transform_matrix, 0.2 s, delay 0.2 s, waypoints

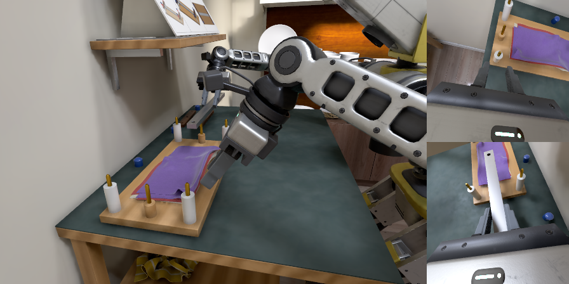R 555 -92 115, 0 76 -65, 100 0 0, 28. L 431 372 125, 57 0 -82, 0 -100 0, 36. Base. Camera 335 738 342, 23 -89 -39, -97 -23 -3
right matrix: 0.002 1.000 0.001 0.555 0.646 -0.002 0.763 -0.092 0.763 -0.001 -0.646 0.115; gripper: 0.028
left matrix: 0.818 0.004 0.575 0.431 0.004 -1.000 0.001 0.372 0.575 0.002 -0.818 0.125; gripper: 0.036
base: 0.000 0.000 0.000

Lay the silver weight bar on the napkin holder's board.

right matrix: -0.006 1.000 -0.003 0.555 0.641 0.006 0.768 -0.033 0.768 0.002 -0.641 0.116; gripper: 0.000
left matrix: 0.819 0.003 0.574 0.430 0.004 -1.000 0.000 0.372 0.574 0.002 -0.819 0.125
